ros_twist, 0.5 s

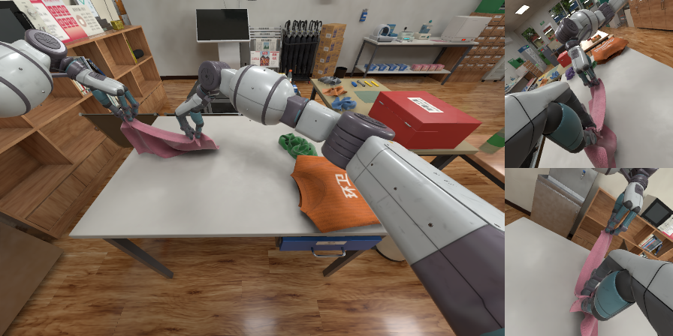R 807 237 958, 0 2 -100, 18 98 2, 0, tips 22 47 153, 31 67 155, 5 64 154. L 833 490 1024, 1 -8 -100, -14 99 -8, 1, tips 20 -44 154, 29 -65 156, 6 -66 153. Base. Head 0 46. Camera 228 0 1356, 70 0 -72, 0 -100 0

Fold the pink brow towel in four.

right_twist: {linear: {x: 0.047, y: -0.087, z: 0.065}, angular: {x: 0.00, y: -0.01, z: 0.02}}
right_gripper: {position: 0.001}
right_thumb: {thumb_x: 0.000, thumb_y: 0.000, thumb_z: 0.000}
right_index: {index_x: 0.000, index_y: 0.000, index_z: 0.000}
right_middle: {middle_x: 0.000, middle_y: 0.000, middle_z: 0.000}
left_twist: {linear: {x: 0.031, y: -0.077, z: 0.040}, angular: {x: 0.00, y: 0.00, z: 0.00}}
left_gripper: {position: 0.000}
left_thumb: {thumb_x: 0.000, thumb_y: 0.000, thumb_z: 0.000}
left_index: {index_x: 0.000, index_y: 0.000, index_z: 0.000}
left_middle: {middle_x: 0.000, middle_y: 0.000, middle_z: 0.000}
cmd_vel: {linear: {x: 0.000, y: 0.000}, angular: {z: 0.000}}
head: {pan: 0.00, tilt: 0.00}
